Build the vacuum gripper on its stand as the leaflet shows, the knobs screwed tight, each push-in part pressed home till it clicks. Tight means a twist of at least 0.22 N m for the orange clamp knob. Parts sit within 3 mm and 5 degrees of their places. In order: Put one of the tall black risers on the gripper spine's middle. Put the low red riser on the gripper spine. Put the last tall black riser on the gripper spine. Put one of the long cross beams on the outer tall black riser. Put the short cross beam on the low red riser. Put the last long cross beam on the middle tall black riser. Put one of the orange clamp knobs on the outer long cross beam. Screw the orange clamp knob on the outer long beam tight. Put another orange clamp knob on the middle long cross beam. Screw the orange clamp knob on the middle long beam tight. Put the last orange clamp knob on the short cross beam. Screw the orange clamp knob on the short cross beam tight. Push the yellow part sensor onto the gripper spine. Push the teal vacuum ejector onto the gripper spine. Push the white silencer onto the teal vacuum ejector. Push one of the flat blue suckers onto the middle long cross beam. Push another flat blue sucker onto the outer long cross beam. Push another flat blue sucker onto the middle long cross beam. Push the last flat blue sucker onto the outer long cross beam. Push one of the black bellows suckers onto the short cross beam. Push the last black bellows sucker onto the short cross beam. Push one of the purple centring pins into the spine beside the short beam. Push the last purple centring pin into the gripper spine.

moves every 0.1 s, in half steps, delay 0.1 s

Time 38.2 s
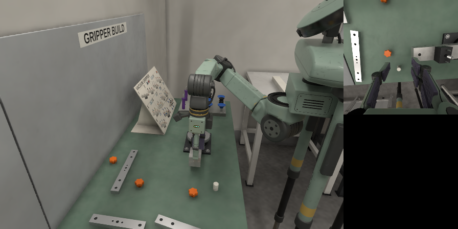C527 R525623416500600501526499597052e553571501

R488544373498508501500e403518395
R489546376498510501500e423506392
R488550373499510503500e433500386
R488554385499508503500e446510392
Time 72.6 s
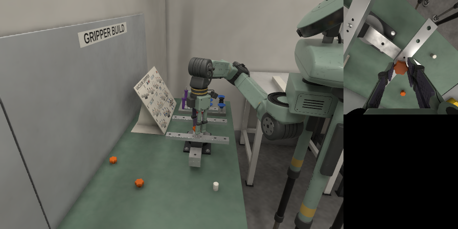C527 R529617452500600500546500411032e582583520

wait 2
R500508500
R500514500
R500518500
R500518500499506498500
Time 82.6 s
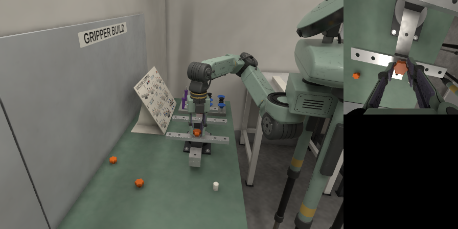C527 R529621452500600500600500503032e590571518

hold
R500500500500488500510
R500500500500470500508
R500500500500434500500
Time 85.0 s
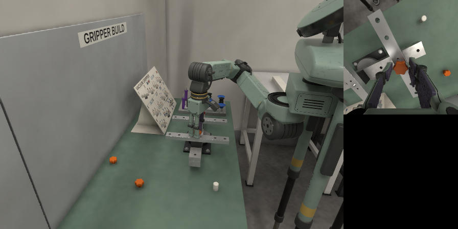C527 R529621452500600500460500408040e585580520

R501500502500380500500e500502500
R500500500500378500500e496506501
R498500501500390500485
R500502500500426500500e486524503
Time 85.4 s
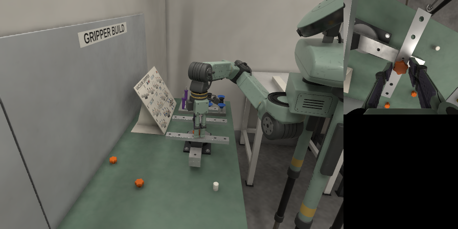C527 R529621452500600500541500409039e584583521

R500502500500470500500
hold
hold
hold
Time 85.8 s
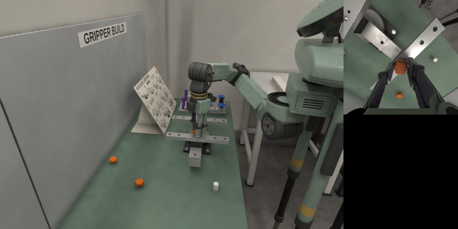C527 R529621452500600500553500415032e583584521

hold
R500502500500500500490
hold
hold
hold
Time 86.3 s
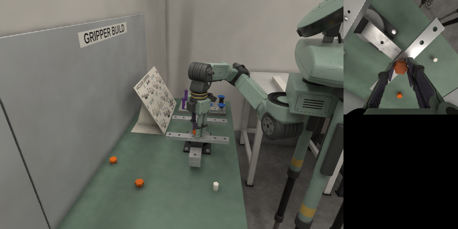C527 R529621452500600500553500415032e583584521

hold
R502502499500550500500
R502502499499598498500
R502502499499622498500e539430484
R501502497500624500500e534434481
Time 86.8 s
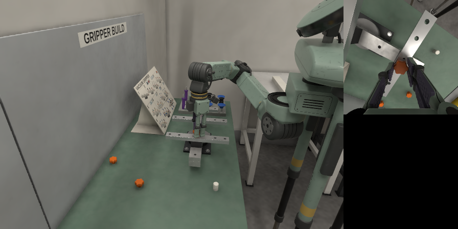C527 R529621452500600500512500401032e588575519

R501502497500624500500e517466489
R501502497499622498500e501494497
R499502498499624498500e496502499
R499502498500622500500e494506502
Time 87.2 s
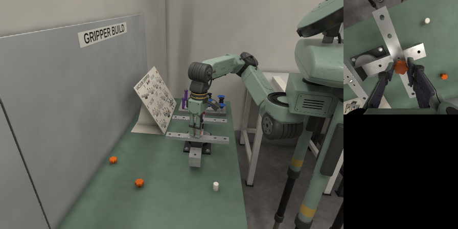C527 R529622452500600500432500426032e590571518

R499502498500626500500e497498499
R499502498500624500500e500498500
R499502498500622500500e496504501
R497500499498624501500e496508501
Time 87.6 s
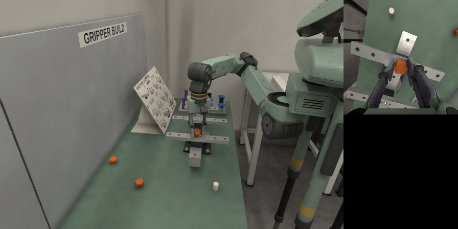C527 R529622452500600500400500494032e590571518

R497500499498624501500e501496497
R497500499500624500500e502496499
R498500501500624500500e499504503
R498500501500624500500e499504503
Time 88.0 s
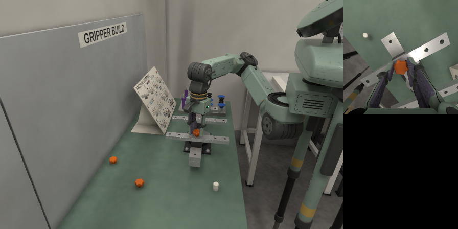C527 R529622452500600500431500573032e590571517

R498500501500624500500e504494499
R498500501500624500500e504494499
R498500501500622500500e499506503
R498500501500622500500e497508503
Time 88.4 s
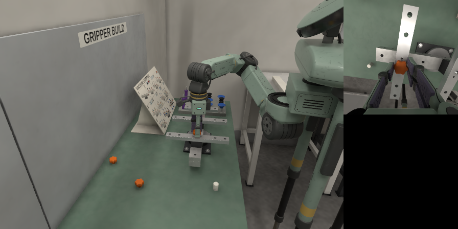C527 R529622452500600500512500599032e590570517

R501500502500624500500e504496499
R501500502500626500500e504496499
R501500502500626500500e501504502
R501500502500614500500e507488495
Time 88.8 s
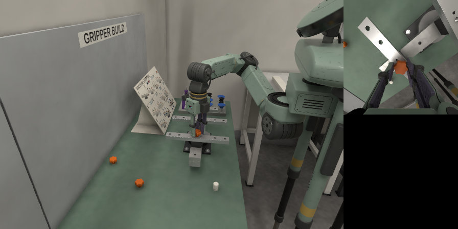C527 R529622452500600500584500555032e590571518

R500500500500572500500
R500500500500530500500
hold
hold
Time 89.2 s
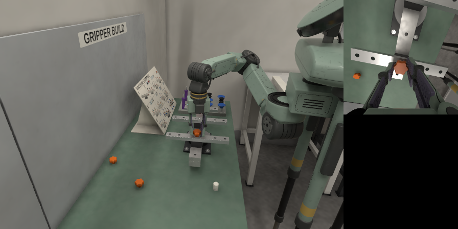C527 R529622452500600500600500503032e591568517

R501500502500488500510
R500500500500470500508
R500500500500436500500e477540513
R497500499500404500500
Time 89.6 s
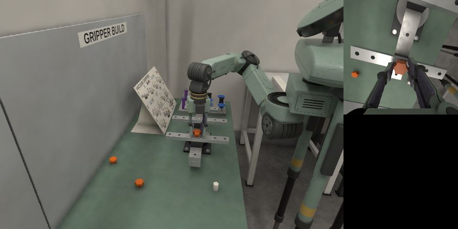C527 R529622452500600500599500512038e591570517

R498500501500384500500
R499500498500380500500e477536506
R499500498500380500500e494506500
R499500498501380502500e497498497
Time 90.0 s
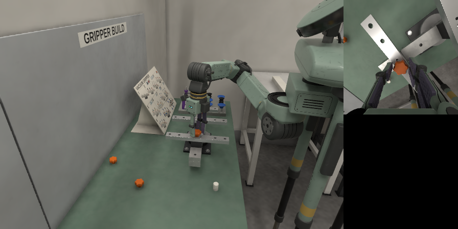C527 R529622452500600499555500583040e585580520

R500500500501380502500e497502499
R500500500500380500500e500498500
R500500500500382500500e499498498
R501500497500382500500e498502501
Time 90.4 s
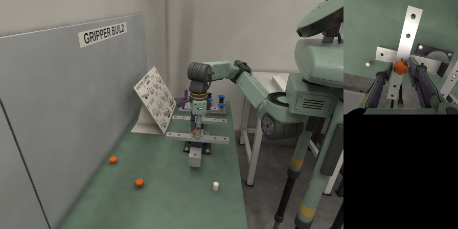C527 R528622452500600500473500596040e585580520

R501500497500382500500e500500500
R502500499500380500500e502496499
R500500500500380500500e498504501
R500500500500382500500e498504501
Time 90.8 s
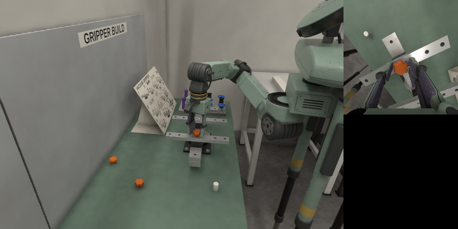C527 R529622451500600500415500552040e584580520

R500500500500380500500e502498499
R503500501500380500500e504498501
R503500501500380500500e501504502
R500500500500378500500e500500500
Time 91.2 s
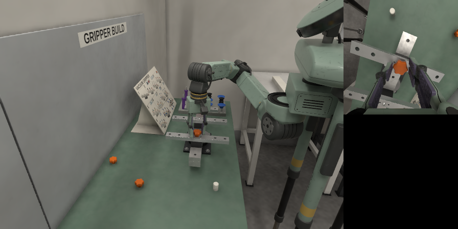C527 R529622451500600500404500471040e585580520

R500500500500380500500e506488498
R501500502500382500500e504494499
R501500502500378500500e500502500
R500500500500380500500e503500501
